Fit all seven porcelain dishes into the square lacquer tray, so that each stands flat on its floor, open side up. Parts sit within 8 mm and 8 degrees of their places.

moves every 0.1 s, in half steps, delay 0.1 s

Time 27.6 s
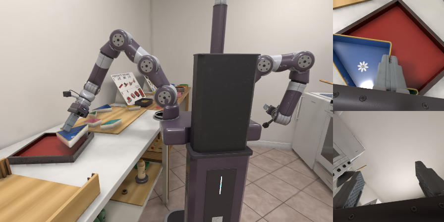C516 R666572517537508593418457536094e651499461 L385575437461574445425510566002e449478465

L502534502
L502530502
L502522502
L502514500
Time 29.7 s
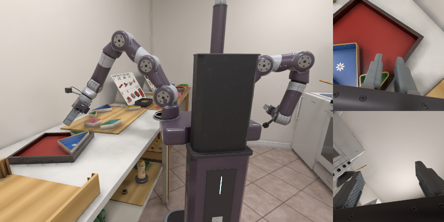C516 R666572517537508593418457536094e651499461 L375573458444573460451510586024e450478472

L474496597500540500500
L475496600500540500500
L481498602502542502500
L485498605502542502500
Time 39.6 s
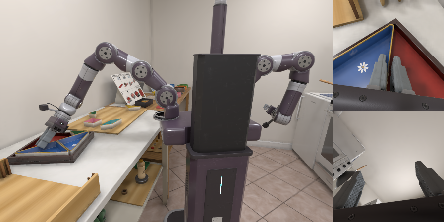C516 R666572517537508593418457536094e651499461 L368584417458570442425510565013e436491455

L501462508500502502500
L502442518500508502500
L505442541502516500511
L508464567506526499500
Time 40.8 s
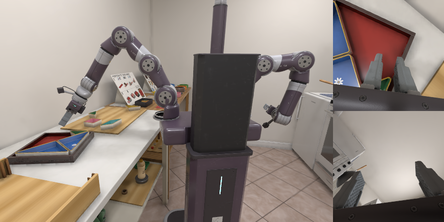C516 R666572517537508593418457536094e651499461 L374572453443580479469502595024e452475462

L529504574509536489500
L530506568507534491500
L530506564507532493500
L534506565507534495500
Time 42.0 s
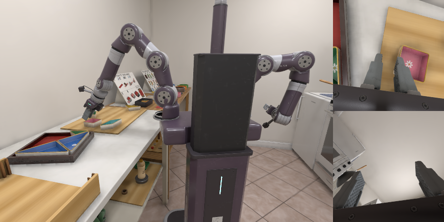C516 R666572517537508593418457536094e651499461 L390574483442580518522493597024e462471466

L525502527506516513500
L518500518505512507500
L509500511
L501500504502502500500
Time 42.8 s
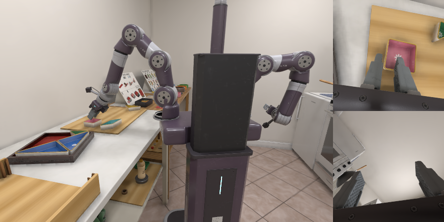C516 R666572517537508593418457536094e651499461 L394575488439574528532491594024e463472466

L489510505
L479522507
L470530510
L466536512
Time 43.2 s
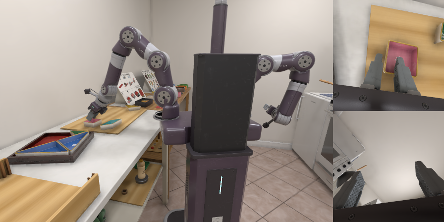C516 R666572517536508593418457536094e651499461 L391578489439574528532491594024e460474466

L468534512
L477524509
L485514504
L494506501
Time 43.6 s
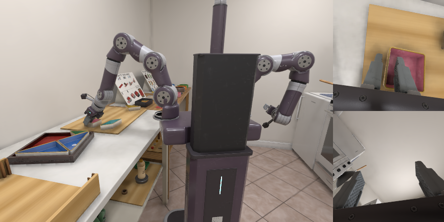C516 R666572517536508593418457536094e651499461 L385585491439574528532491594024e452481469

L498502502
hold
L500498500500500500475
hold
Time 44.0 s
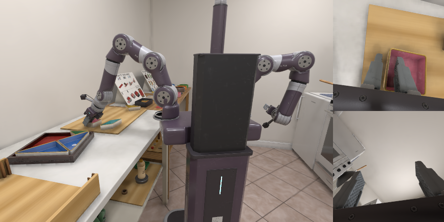C516 R666572517537508593418457536094e651499461 L385585491439574528532491594024e451481469

hold
hold
L500498502
L500488502
L500472500
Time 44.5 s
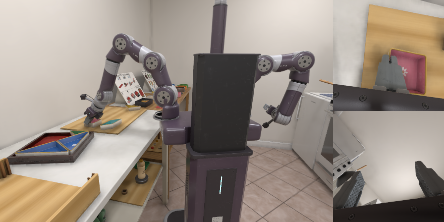C516 R666572517537508593418457536094e651499461 L385585491439574528532491594002e452481469

L500446498
L497424494
L488426466500502500500
L474444436500506500500
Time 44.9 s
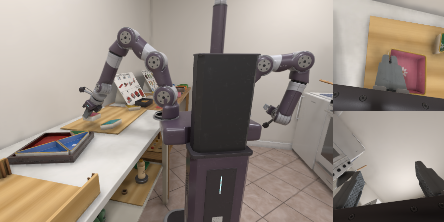C516 R666572517537508593418457536094e651499461 L384571489439574528533491594002e459473466

L465472411500510500500
L462494399500514500500
L465506395500518500500
L469510397500520500500
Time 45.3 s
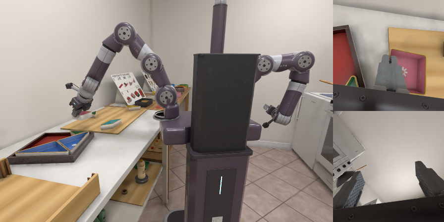C516 R666572517536508593417457536094e651499461 L376569469443574534542491590002e454473454

L471512398500524502500
L472514400500526502500
L476516406500526500500
L480516419500524500500
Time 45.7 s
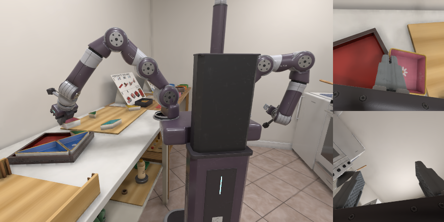C516 R666572517536508593418457536094e651499461 L371571450449574543556490582002e449479443

L487512442500518502500
L492506465500512502500
L498500486
L500498498
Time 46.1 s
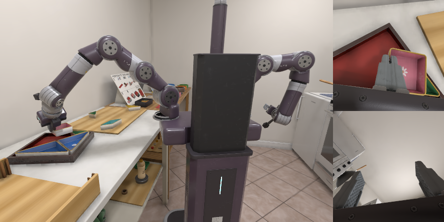C516 R666572517536508593418457536094e651499461 L368574438454574549566490575002e444488433

hold
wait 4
L500498504
hold
hold
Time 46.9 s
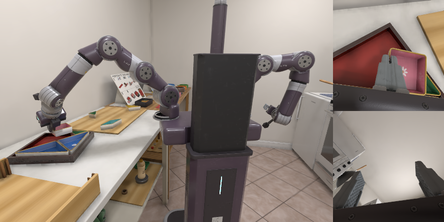C516 R666572517537508593418457536094e651499461 L368574438454574549565491575002e444488433

hold
L504504502498500500500
L504512502
L504526502
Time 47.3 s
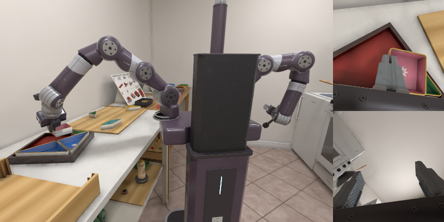C516 R666572517537508593418457536094e651499461 L369575439454574549565491575002e443488433

L502536502
L500536502
L500530502
L502520502
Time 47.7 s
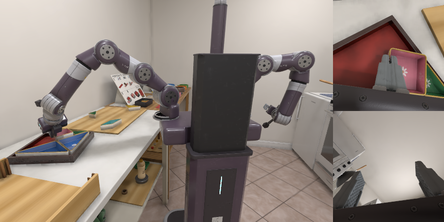C516 R666572517537508593418457536094e651499461 L369582439454574549565491575002e441491432

L502512502
L502506502
hold
hold
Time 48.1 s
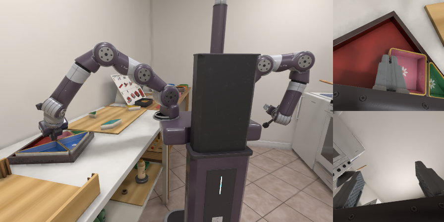C516 R666572517537508593418457536094e651499461 L369585439454574549565491575002e440493431

hold
L502498502500502500512
hold
hold
hold
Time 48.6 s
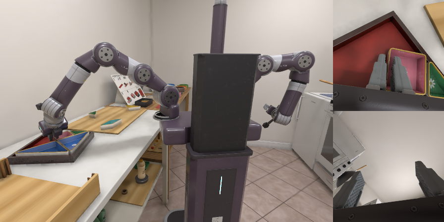C516 R666572517537508593418457536094e651499461 L369585439455574549566491575014e440493431

L500494502
L500482502
L501464508
L501444520498502500500
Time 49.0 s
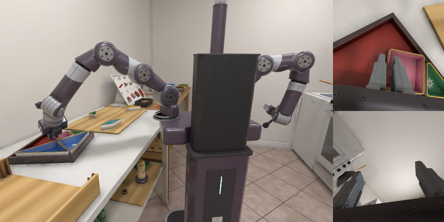C516 R666572517537508593418457536094e651499461 L369583439455574549566491575014e440493431

L502444545498508502510
L504464579498514504500
L503482603496518503500
L504490611496520503500
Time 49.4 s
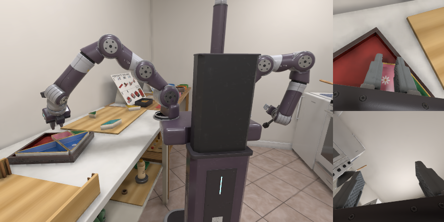C516 R666572517537508593418457536094e651499461 L369574450457575551571494570024e443486437

L508494612498520504500
L510496612497520506500
L512496610497520506500
L514496611497520506500
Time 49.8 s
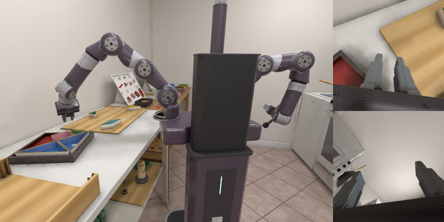C516 R666572517537508593418457536094e651499461 L371573473461575554580498560024e443483449

L514498611498520504500
L517500609498520504500
L519502609497520506500
L521504609499520506500
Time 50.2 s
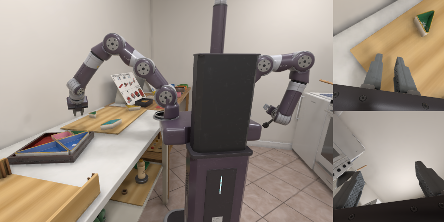C516 R666572517537508593418457536094e651499461 L374573496467575557588502548024e443482460

L521506607499518506500
L523508608499518506500
L523508602499518506500
L523506592500518504500
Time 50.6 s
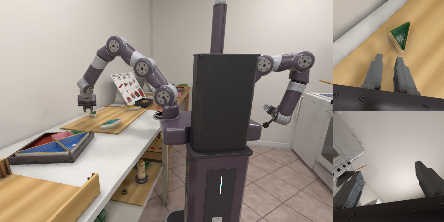C516 R666572517537508593418457536094e651499461 L378574519472575560593507536024e443483471

L517504571500514504500
L510502548500510504500
L507502525
hold
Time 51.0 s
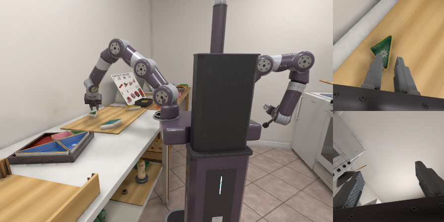C516 R666572517537508593418457536094e651499461 L382575532475575562596509527024e444485478

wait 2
L500498500
hold
L500498498
hold
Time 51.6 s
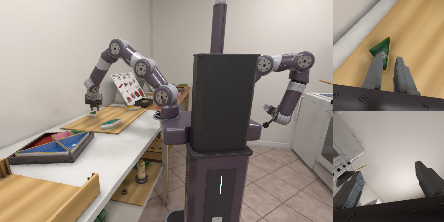C516 R666572517537508593418457536094e651499461 L382575533475574562596509527024e444485479

hold
hold
L498504504
L497510510
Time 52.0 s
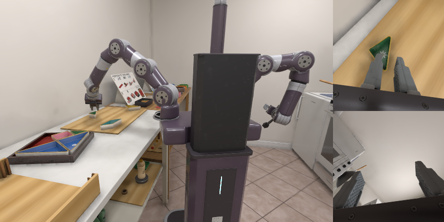C516 R666572517537508593418457536094e651499461 L382575532475574562596509527024e444485479

L493520521
L490530529
L490536533
L490534533
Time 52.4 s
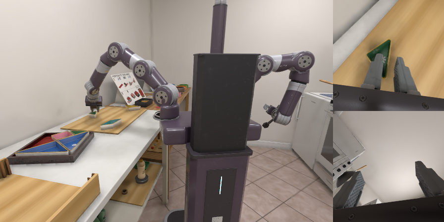C516 R666572517536508593418457536094e651499461 L380580537476575562596509527024e441489482

L493524525502500500500
L496514516
hold
L500500502
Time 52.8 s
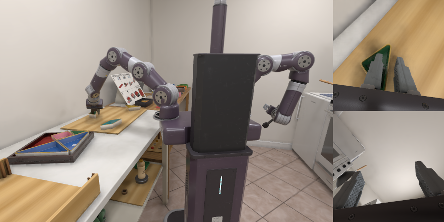C516 R666572517536508593418457536094e651499461 L379585542476574563596509527024e438494485

hold
L500500500500500500476
hold
hold
hold
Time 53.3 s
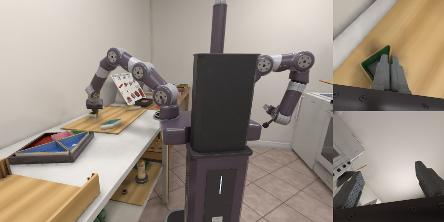C516 R666572517537508593418457536094e651499461 L379585542476574563596509527002e438494485

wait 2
L502484500
L502468500
L500440498
L499420494500496500500
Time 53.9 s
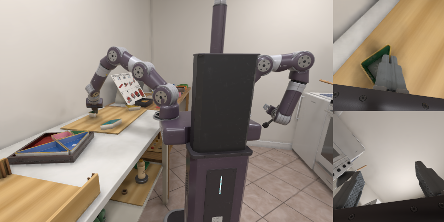C516 R666572517537508593418457536094e651499461 L379583542476574563596509527002e439493485

L495426477500482500500
L489446462500470500500
L486472450498462500500
L482490447498460500500
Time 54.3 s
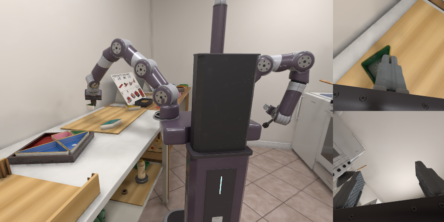C516 R666572517537508593418457536094e651499461 L377569538468574560592509538002e446484482

L483498445498460500500
L485500446500460500500
L487500444500458500500
L487500444498458500500
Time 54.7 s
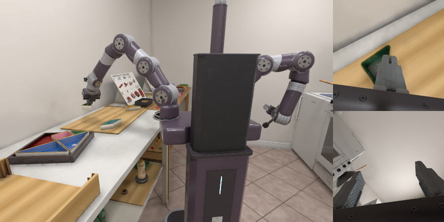C516 R666572517537508593418457536094e651499461 L374567527453574548578509562002e450479479

L487498446498458502500
L487500446498458502500
L489500444498460500500
L489500442498460500500
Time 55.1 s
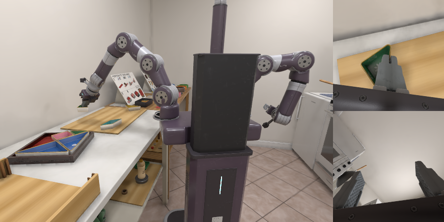C516 R666572517537508593418457536094e651499461 L371567515441574532556509582002e453479477

L489502442500458500500
L489502444500458500500
L489500444498458500500
L489500444498458500500
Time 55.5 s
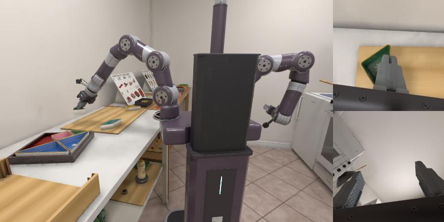C516 R666572517537508593418457536094e651499461 L368568502434574512527509596002e457482476

L491500442498458500500
L491502442500458500500
L491502442500460500500
L493502443498460500500
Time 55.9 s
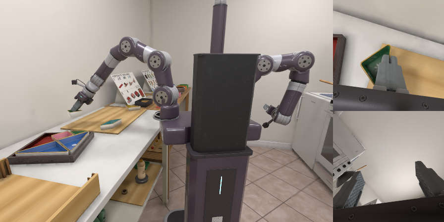C516 R666572517537508593418457536094e651499461 L366568492433574495502509600002e457484475

L493502443498458500500
L493502443498458502500
L495502443498458502500
L497504443500458500500
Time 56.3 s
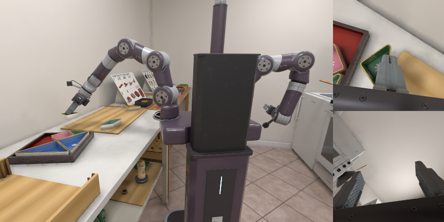C516 R666572517536508593418457536094e651499461 L365568480437574476473509596002e454486475

L495502445500460500500
L495504443498460500500
L497504443498460500500
L499504445500458500500
